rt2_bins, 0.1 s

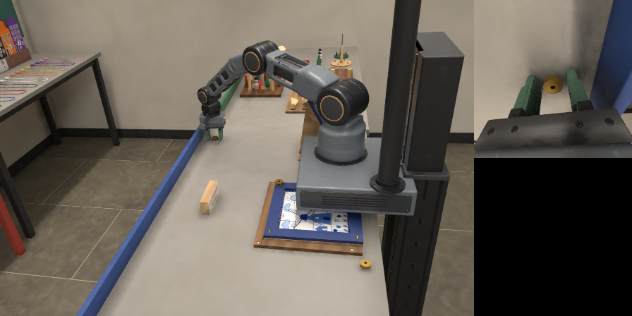R 557 -317 15, 0 -1 -100, 100 8 0, 40. Base. Camera 91 1127 775, 22 -84 -50, -97 -21 -9

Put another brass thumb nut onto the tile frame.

0 128 128 128 128 128 128 241 128 128 128
